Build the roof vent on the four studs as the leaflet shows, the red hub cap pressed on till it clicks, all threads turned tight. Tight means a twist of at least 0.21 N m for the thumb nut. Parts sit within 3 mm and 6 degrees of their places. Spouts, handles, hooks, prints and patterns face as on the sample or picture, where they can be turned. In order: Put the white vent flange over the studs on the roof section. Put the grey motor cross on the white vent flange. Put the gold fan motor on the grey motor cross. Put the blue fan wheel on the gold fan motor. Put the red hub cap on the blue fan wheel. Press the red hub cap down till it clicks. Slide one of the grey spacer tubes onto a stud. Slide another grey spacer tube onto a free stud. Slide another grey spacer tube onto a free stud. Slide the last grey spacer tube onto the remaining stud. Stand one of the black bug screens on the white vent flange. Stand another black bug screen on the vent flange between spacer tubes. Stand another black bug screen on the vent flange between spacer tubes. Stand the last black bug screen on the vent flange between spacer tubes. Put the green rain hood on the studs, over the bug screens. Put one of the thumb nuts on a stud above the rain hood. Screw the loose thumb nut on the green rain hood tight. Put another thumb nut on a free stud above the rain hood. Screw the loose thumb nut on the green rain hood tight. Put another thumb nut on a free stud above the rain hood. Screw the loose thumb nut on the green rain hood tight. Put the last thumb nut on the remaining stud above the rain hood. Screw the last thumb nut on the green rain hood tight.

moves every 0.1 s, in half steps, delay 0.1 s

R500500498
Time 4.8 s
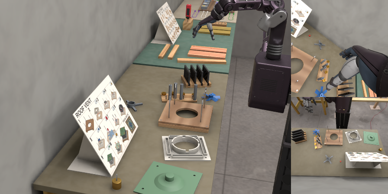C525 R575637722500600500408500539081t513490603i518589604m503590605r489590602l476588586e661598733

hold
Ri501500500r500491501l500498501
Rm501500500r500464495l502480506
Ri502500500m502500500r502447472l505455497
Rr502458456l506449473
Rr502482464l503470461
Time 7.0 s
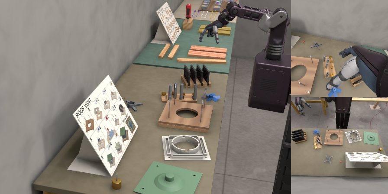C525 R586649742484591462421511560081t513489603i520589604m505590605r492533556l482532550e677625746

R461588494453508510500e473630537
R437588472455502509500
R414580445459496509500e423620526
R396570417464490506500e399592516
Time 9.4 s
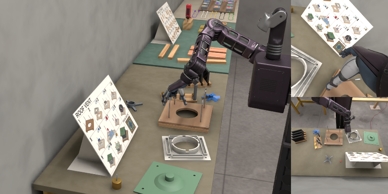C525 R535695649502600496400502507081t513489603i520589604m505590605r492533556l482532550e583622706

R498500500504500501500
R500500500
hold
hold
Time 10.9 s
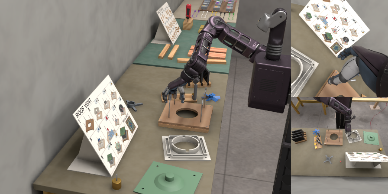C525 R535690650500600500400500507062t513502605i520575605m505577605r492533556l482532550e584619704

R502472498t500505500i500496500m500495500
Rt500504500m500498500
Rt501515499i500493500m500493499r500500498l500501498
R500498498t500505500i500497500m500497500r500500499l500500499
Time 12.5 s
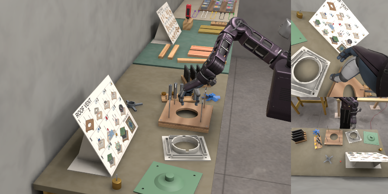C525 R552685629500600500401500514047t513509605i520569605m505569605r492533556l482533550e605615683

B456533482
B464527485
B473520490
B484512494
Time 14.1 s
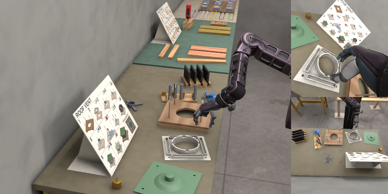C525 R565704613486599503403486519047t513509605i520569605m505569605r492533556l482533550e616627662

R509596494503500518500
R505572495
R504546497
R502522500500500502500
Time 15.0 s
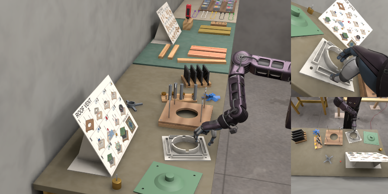C525 R566723612476597504405476519047t513509605i520569605m505569605r492533556l482533550e611648661

R500516500500498500500
R500526502
R500530500
R500530500
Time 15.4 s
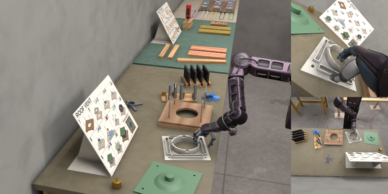C525 R566727613476597504405476518047t513509605i520569605m505569605r492533556l482533550e610650661

R500524498e503534506
hold
hold
hold
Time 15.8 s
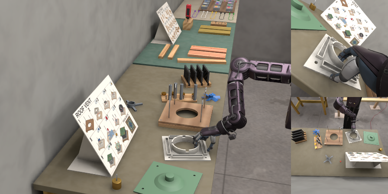C525 R566731613476597504405476518047t513509605i520569605m505569605r492533556l482533550e611656661

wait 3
R500500500
hold
R500500500
hold
hold
Rt501512500i498490500m498491501
Ri498491500
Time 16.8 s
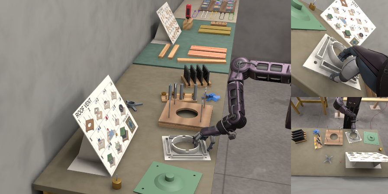C525 R566731613476597504405476518047t513510605i520569606m505569605r492533556l482533550e611656662

Rt502516499i498491500m499491500
Rt503522497i499490499m500490498
Rt503528495m500489498
Rt503528494i499490499
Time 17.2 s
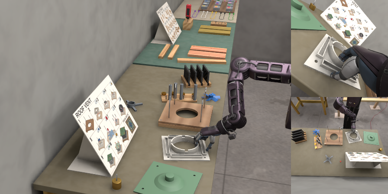C525 R566731613476597504405476518038t514514606i518565606m503563606r492533556l482533550e611656662

Rt502529493
Rt502530493
Rt501530492i500488499
hold
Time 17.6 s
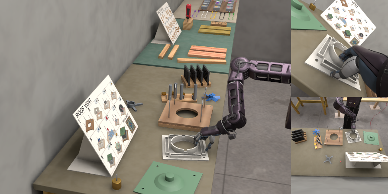C525 R566731613476597504405476518037t515516606i517567607m503564607r492533556l482533550e611656662

hold
R500488498
R500472498
R500444500t497502498
R503420504t497502497e507434509
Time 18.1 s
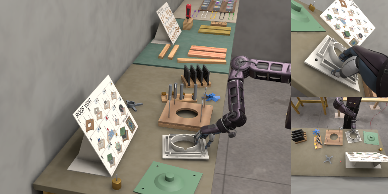C525 R566728613477597504405476518031t514521606i518566607m503563607r492533556l482533550e611654662

R504398510t497502496
R504388515502502502500t499508496i500493499
R506388525502504502500t500516496e535416529
R506390538t501516497i500496499e546416533
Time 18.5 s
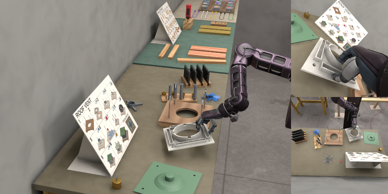C525 R566708616476597505405476519034t511513603i518560607m503559607r492533556l482533550e614640666

R508398551500506502500e557422542
R508408565500508502500e565434550
R511424583500508502500e574450557
R513438595500508502500e581466564
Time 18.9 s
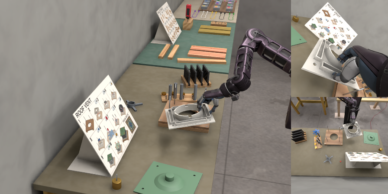C525 R568689627476597506406475523033t511515603i518562607m503560607r492533556l482533550e624625674

R515460605500510502500e581484564
R515474609502512502500e578496560
R516486611503512504500e578506556
R516492611503512504500e577512551
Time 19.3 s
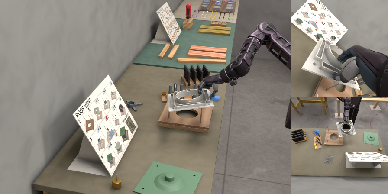C525 R570682648476597507408475529033t511515603i518562607m503560607r492533556l482533550e640620686

R516494611501512504500e576516545
R514496611500512502500e573518539
R514508601502510502500e560524533
R511520581502508502500e545528527
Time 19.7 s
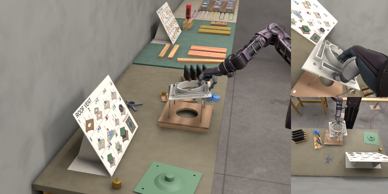C525 R573682671475596509410474536033t511515603i518562607m503560607r492533556l482533550e655623696

R508528547e525524518
R503526520
R500516502
hold
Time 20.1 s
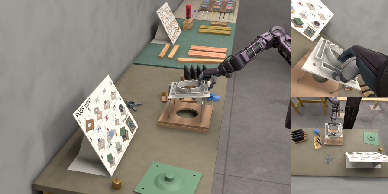C525 R574687680475596510411473538033t511515603i518561606m503560607r492533556l482533550e661628699

R502500498500502502500
hold
R501498496
hold
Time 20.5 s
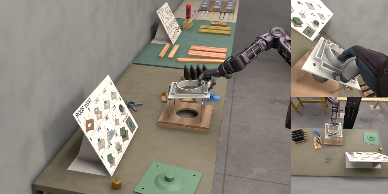C525 R574688680474596511412472539033t510515603i518561606m503560607r492533556l482533550e661629700

hold
hold
hold
R499496496
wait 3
R499500496502502502500
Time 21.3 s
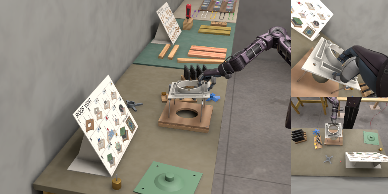C525 R574687680475596511412472539033t511515603i518561606m503560607r492533556l482533550e660629700

R499502496503504504500
R499504496503504508500
R498504498502506510500
R498506498502506510500
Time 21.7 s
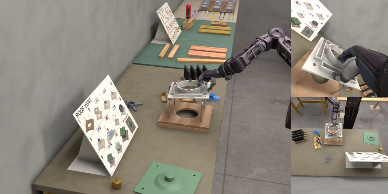C525 R574688680472595512414469540033t510515603i518561606m503560607r492533556l482533550e660630700

R498504498503508508500
R497504496503506508500
R497502496503506508500
hold
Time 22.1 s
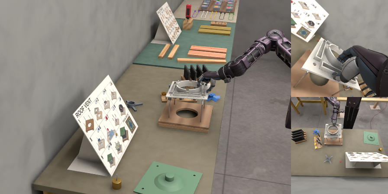C525 R573689680468593515417465544033t510515603i518562606m503560607r492533556l482533550e658632700

hold
hold
R502498498
R502500498503500504500
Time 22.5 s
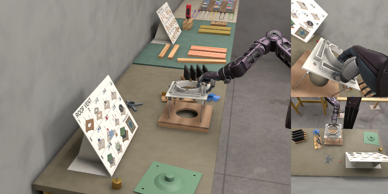C525 R573690680467593516418463545033t511515603i518562606m503560607r492533556l482533550e658633700

R502504498503500506500
R503506495503500508500
R503508495
R501510496
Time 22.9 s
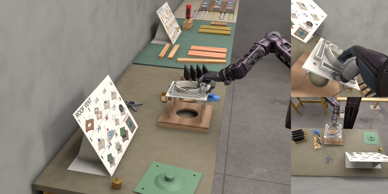C525 R573691680464592517420460544033t511515603i518562606m503560607r492533556l482533550e658635701

R500510498
R500508498
R502508498
R502508498
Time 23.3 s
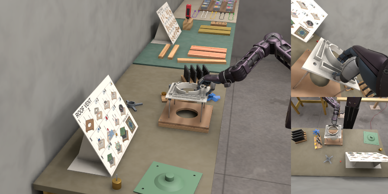C525 R573693680464592517420460544033t511515603i518562606m503560607r492533556l482533550e657637701

hold
R501500496
hold
hold
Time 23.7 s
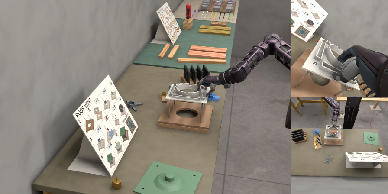C525 R573694680464592517420460544033t511515603i518562606m503560607r492533556l482533550e657638701

R502510498
R502524498502500502500e492512499
R500546498e486526500
R499562496502500502500e482538499
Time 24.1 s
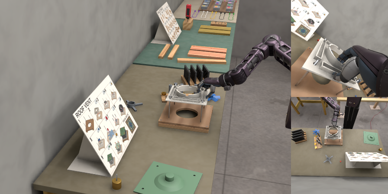C525 R573698680463591517420460544033t511515603i518562606m503560607r492533556l482533550e657639701

R501574496e482552499
R502576498502500502500e486560500
R502574498e492566503
R501568496502500502500
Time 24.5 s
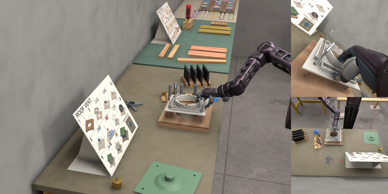C525 R573713680464591518420459544033t511515603i518562607m503560607r492533556l482533550e653648701

R501552496
R502532498
R502512498
hold
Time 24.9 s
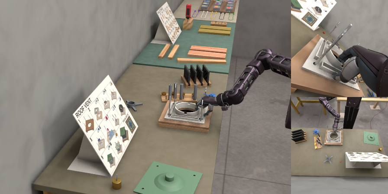C525 R573722680463591519420459543033t511515603i518562607m503560607r492533556l482533550e651657701

hold
R500500498502500500500t500507499i500497500m500496499
Rt499500500i500499500m500499500
Rt500498500i500502500m500502500
R502500498500500500500t500496500i500504499m500504499
Rt501489501i500513499m500514499
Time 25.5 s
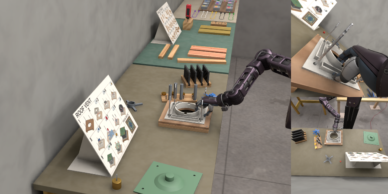C525 R573722680464591519420459543036t510514603i518564607m503562607r492533556l482533550e651658700

Rt501485501i501512499m501513498
Rt502483501i501506499m502508499
Rt502483500i501500499m502501499
R501506496t503483500
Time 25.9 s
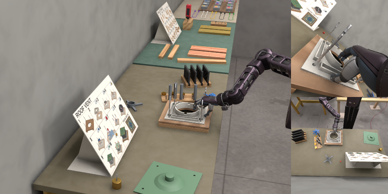C525 R573721680463591519420459543053t511509604i519575605m504574606r492533556l482533550e651657701

Rt503484499i501499500
R501504496t503484498
R500486498t501493498
R502460500t501496499
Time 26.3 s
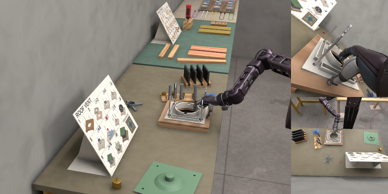C525 R573722680464591519420459543065t514496604i520573605m505574605r492533556l482533550e651657701

R505428505t499506500
R517408516t499511501e543442513
R529400530t499510501e566434518
R546410545e588444518
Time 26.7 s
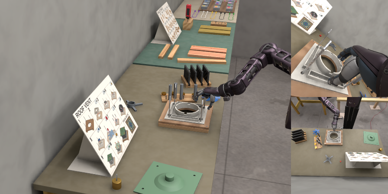C525 R575708682464591519420459543060t513501604i520573605m505574605r492533556l482533550e656650702

R558426562
R570448574e630500516
R576466581
R578482585
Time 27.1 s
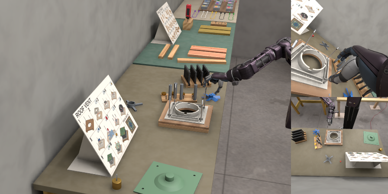C525 R587694695463591519420459543056t513505605i520573605m505574605r492533556l482533550e676643706

R579492587
R579500587
R579500589
R576502585
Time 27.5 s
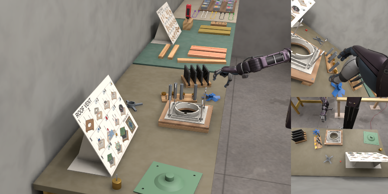C525 R602693713464591519420459543056t513505605i520573605m505574605r492533556l482533550e700649704

R571500578
R557500564
R539500544
R522500525
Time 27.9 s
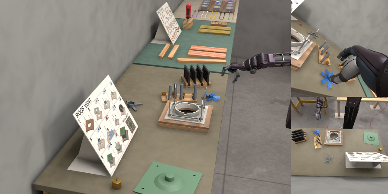C525 R615693727463591519420459543056t513505605i520573605m505574605r492533556l482533550e715655699

hold
hold
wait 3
R498500498
hold
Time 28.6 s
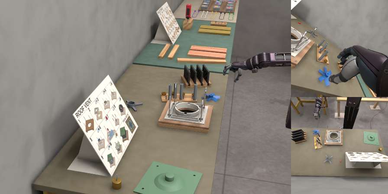C525 R617693730464591519420459543056t513505605i520573605m505574605r492533556l482533550e717656698

hold
R498500498
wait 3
B503499506
B507499516
B511499528
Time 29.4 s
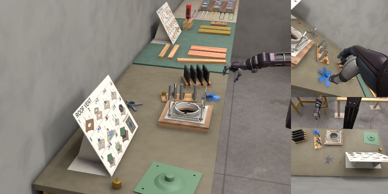C525 R616693730463591519420459543056t513505605i520573605m505574605r492533556l482533550e716656698

B515498539
B520498549
B523497557
B526497565
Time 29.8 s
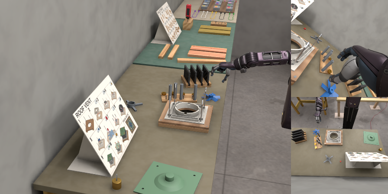C525 R596693726462591515415459534056t513505605i520573605m505574605r492533556l482533550e699656705

B528497571
B531498576
B531498578
B532498580
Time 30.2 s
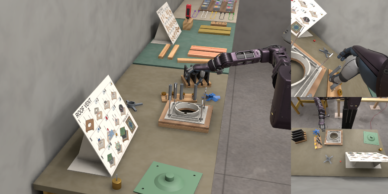C525 R559693713459591507410459516056t513505605i520573605m505574605r492533556l482533550e664656714

B532497581
B531497578
B529498574
B527498567
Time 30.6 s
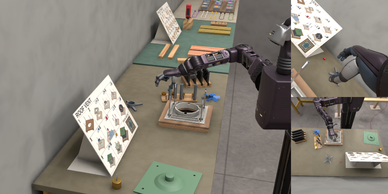C525 R520694689459591497409459494056t513505605i520573605m505574605r492533556l482533550e622656715

B524498561
B521498552
B517498543
B513498533
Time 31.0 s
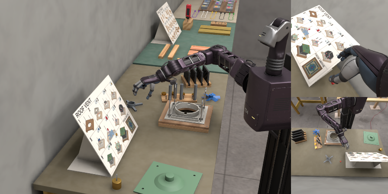C525 R495694665461591490411459478056t513505605i520573605m505574605r492533556l482533550e591656708

B509499522
B504499510
hold
hold
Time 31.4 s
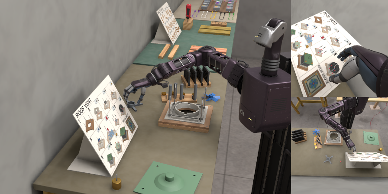C525 R487694654461591487413459472056t513505605i520573605m505574605r492533556l482533550e579656704

hold
hold
hold
R505504507500502498500
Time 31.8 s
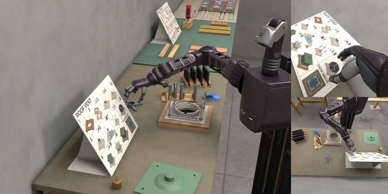C525 R487693655461591487413459472056t513505605i520573605m505574605r492533556l482533550e579656705

R514508522499506496500
R524516547501514492500
R533522566500520488500
R538528583499524484500
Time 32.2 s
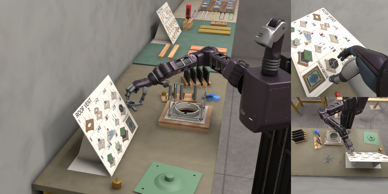C525 R490695659463592488411461476056t513505605i520573605m505574605r492533556l482533550e583657706

R537534593499528482500
R530536601501530482500
R519538604501532482500e529510504
R505538607501532480500e508506501
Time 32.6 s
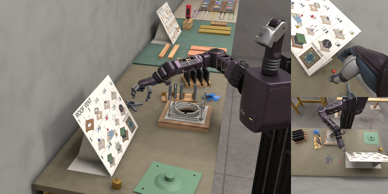C525 R497702677472596494404472493056t513505605i520573605m505574605r492533556l482533550e593660708

R490538605499532480500
R478538603501530480500
R465538601501530482500
R455540598501530482500
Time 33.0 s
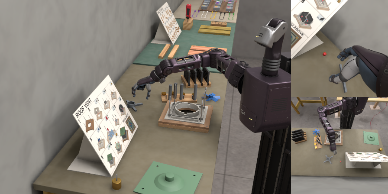C525 R496710699485599498402485513056t513505605i520573605m505574605r492533556l482533550e591660707

R448542593501530482500
R450544579501524484500
R455548564502520488500
R471544537
